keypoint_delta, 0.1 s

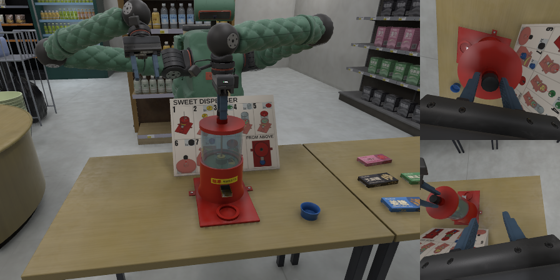R -195 164 834, 19 82 -54, -94 0 -33, 50. L 35 266 777, 0 100 0, -12 0 99, 41. Camera 556, 0 42 91, 100 1 0

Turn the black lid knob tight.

R500500500 L501500500472499490526500510
